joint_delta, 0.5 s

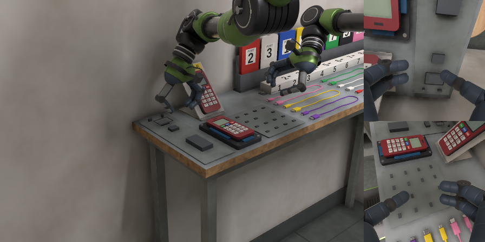R joints 6 -6 87 41 -109 -7, 411 -93 84, 31 65 -70, 95 -27 17, 44, tips 0 -31 129, 12 30 131, -12 30 131. L joints -17 17 62 -39 -92 -70, 536 152 49, 0 1 -100, 2 100 1, 46, tips 0 32 129, 12 -31 130, -12 -31 131. Torso joints 805. Base. Camera -349 811 534, 72 -54 -42, -61 -79 -3

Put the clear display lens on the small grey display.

R500500500500500500499t500500501i500500500m500500500 L535571368490570513501t500500500i500500500m500500500
